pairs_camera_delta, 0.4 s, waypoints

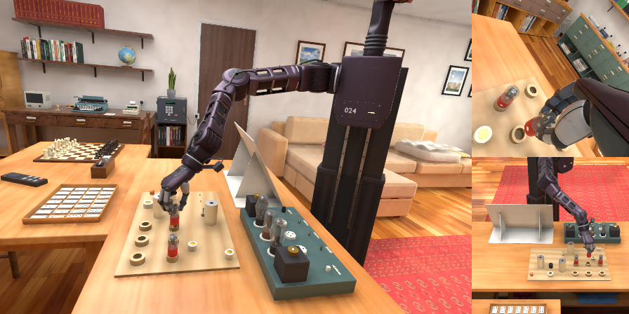R -166 140 694, -9 96 28, -81 9 -58, 17, tips 13 24 105, 20 53 105, 5 53 105, -8 35 47, -18 35 43. Base. Camera 1259, 8 -96 -28

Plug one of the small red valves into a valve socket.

position x=+68 y=-48 z=-31 rotation rx=+0.3 ry=-3.7 rz=-1.3 grip=-15 thumb thumb_x=+2 thumb_y=+18 thumb_z=-6 index index_x=-2 index_y=-9 index_z=-3 middle middle_x=+0 middle_y=-9 middle_z=-4 ring ring_x=+0 ring_y=+0 ring_z=+0 little little_x=+0 little_y=+0 little_z=+0 | base forward=+0 left=+0 turn_left=+0.0
